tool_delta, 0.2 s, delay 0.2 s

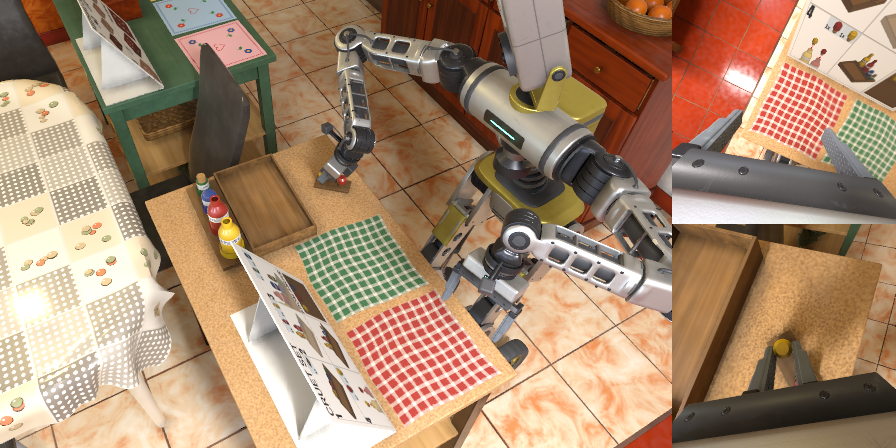R -25 1142 1092, -43 87 26, 51 0 86, 23. L 262 948 543, -25 94 -23, -68 0 73, 110. Base. Camera 1181, 0 78 63, 100 0 0

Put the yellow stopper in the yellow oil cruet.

R531455465507500489490 L500500500 B500500500
